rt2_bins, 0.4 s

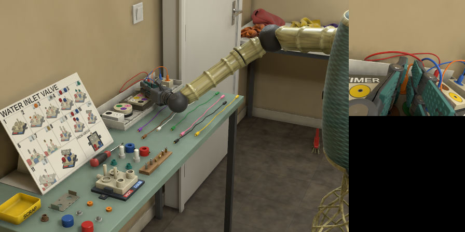R 1028 -314 77, 90 -43 0, -43 -90 0, 11. Base. Camera -23 1583 906, 39 -82 -41, -90 -43 0

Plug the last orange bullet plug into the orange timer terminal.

0 129 128 128 128 127 128 197 128 128 128
